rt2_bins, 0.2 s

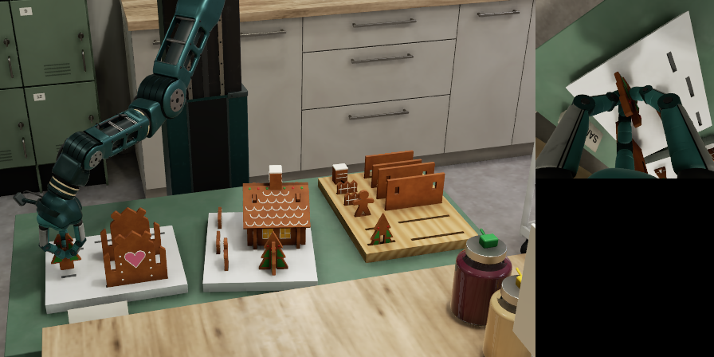R 402 -437 92, -14 -1 -99, -44 89 5, 4, tips 0 -8 151, 14 8 153, -6 4 152. Base. Camera 1893 -441 1030, -84 26 -47, 30 95 -1

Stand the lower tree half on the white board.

0 128 127 125 129 121 126 255 128 128 128 128 128 128 128 128 128 128 128 128
